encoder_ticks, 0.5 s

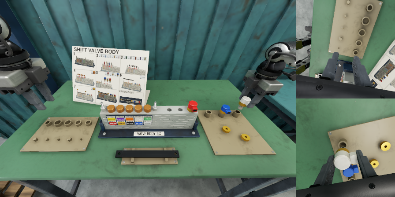R joints 109 73 -114 81 -84 86 -76, 440 -488 112, 0 0 -100, -99 12 0, 44. L joints 119 56 -110 102 -74 91 -54, 437 275 201, 1 0 -100, 99 -12 1, 30. Torso joints 438. Base. Head -8 40. Camera 125 -12 441, 76 -10 -64, -13 -99 0
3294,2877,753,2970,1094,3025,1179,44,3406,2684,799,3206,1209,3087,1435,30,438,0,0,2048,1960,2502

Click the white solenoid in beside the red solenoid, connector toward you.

3381,2845,749,3101,1125,3087,1338,34,3407,2684,799,3205,1211,3089,1435,30,437,0,0,2048,1960,2502
